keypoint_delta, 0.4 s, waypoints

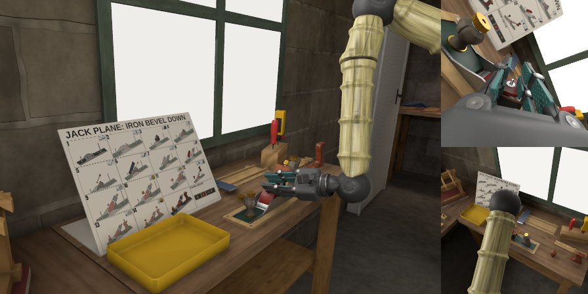R 161 345 903, -82 19 54, 28 -69 67, 23. Base. Camera 426, 1 26 97, 100 -3 0

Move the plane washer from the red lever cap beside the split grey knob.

R502502501500500501500500501 B500500500
